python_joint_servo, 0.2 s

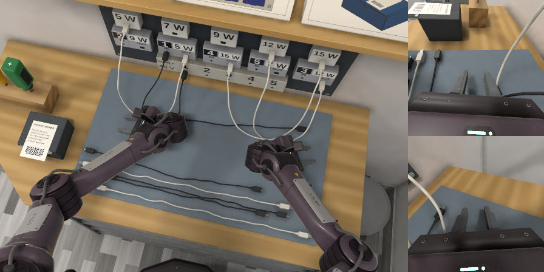R joints 44 28 -72 68 -26 -88 -40, 590 -297 43, 38 -73 -57, -89 -46 -1, 34. L joints 41 16 -65 57 -5 -101 -53, 570 264 43, 12 81 -57, 99 -15 0, 34. Torso joints 811. Base. Camera 149 -68 1202, 35 7 -93, 21 -98 0
right.servo_j([0.768, 0.497, -1.260, 1.194, -0.455, -1.540, -0.702])
right.gripper.move(0.034)
left.servo_j([0.716, 0.285, -1.130, 0.999, -0.090, -1.767, -0.918])
left.gripper.move(0.034)
torso.move(0.811)
base.move(0.000, 0.000, 0.000)

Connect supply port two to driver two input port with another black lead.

right.servo_j([0.843, 0.411, -1.291, 1.019, -0.441, -1.456, -0.736])
left.servo_j([0.750, 0.246, -1.130, 0.912, -0.096, -1.726, -0.926])
